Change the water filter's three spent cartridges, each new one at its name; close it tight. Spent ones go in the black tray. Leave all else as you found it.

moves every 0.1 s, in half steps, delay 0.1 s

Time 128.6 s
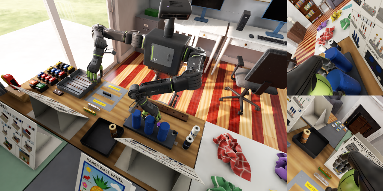C546 R434655436500600500467500406053t515514624i521581626m504581625r488581622l472583609e420618532 L518682375499600501404499529051t516485625i521419625m504419625r488427621l472424609e566611388

L504498499498502499500t501480497i500512499m500507499r500501500
L504498499498504499500t499500500i500501500m500501500r500501500
L505498497500504500500t500502500i500498500m500498500r500498500l500498500
L502500499500504500500t500503500i500496500m500496500r500495500l500495500
L502500501500506500500t500510499i500490500m500490500r500486500l500488500
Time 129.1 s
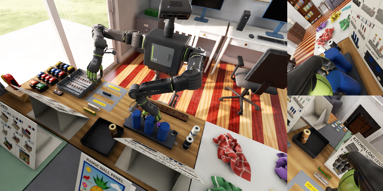C546 R434655436500600500467500406053t515514624i521581626m504581625r488581622l472583609e420618532 L519682374499600500405499531055t516489625i521418626m504418625r488427621l472423609e566611388

L502498501501514498500i500493500m500493500r500487500l501491500
L502496501500552500500t500505500i500499500m500498500l501495500e515478498
L501498502499594502500t499499500i500502500l500498499
L501498504499612502500e554464490
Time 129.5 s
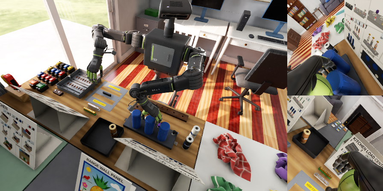C546 R433656436500600500467500406053t515514624i521581626m504581625r488581622l472583609e420618532 L518682374500600500418500557071t516497624i521411626m504411625r488413621l473412609e571607387

L501498504500614500500
L503496505498614499500t500499500l500499500e577474489
L503498505499616502500t500499500
L501498502499616502500e600488495
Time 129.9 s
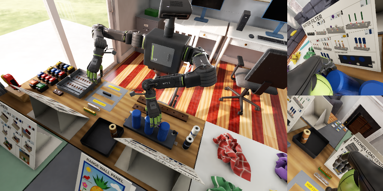C546 R434655436500600500467500406053t515514624i521581626m504581625r488581622l472583609e420617532 L518683375500600500480500598068t515495624i521412626m504412625r488412621l472411609e582602386

L503498503500614500500
L505496503500606500500e590498505
L506498502499598502500
L504498501499582502500e545486510
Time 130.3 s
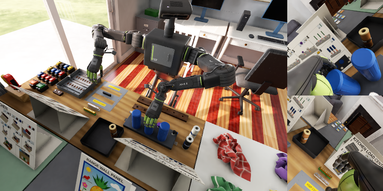C546 R434655436500600500467500406053t515514624i521581626m504581625r488581622l472583609e420618532 L519683376501600500561499579067t515494624i521412626m504412625r488412621l473411609e603601386

L502498499501560502500e513470512
L501496498501544502500
L502496499499540502500
L502498499500542500500
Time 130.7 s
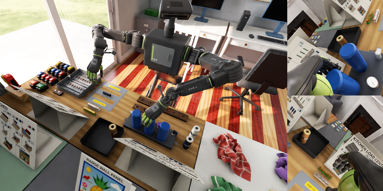C546 R434656436500600500467500406053t515514624i521581626m504581625r488581622l472583609e420618532 L519683376500600500592500540067t515494624i521412626m504412625r488412621l473411609e608596388

L502498499500542500500e517532492
L504498499500546500500e533574484
L506500500500552500500
L506500500499554502500
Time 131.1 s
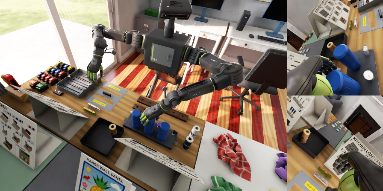C546 R433655436500600500467500406053t515514624i521581626m504581625r488581622l472583609e420618532 L519682376501600500600499508067t515494624i521412626m504412625r488412621l473411609e612603387

L504498501499556502500
L504498501498568499500
L504498501498584499500
L504498501500598500500e429534487
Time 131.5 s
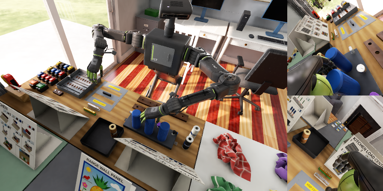C546 R434655436500600500467500406053t515514624i521581626m504581625r488581622l472583609e420618532 L520682376500600500593500464067t515494624i521412626m504412625r488412621l473411609e611615385

L502500499500610500500
L501498498499616502500e387516497
L502500501498616499500
L502498501498616499500e384502515
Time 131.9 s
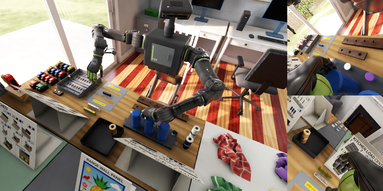C546 R434655436500600500467500406053t515514624i521581626m504581625r488581622l472583609e420617532 L520683375499600501540501408067t515494624i521412626m504412625r488412621l473411609e593622382

L502498499498616499500
L501496498496600499500
Re501498498 L502498499497554497500e453492514
L505500497497516497500
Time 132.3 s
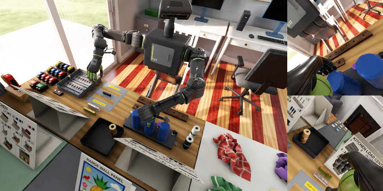C546 R433656436500600500467500406053t515514624i521581626m504581625r488581622l472583609e420618532 L519682375499600501459501409067t515494624i521412626m504412625r488412621l473411609e572622386

hold
hold
hold
Lt500495500i500503500m500504500r500504500l500503500
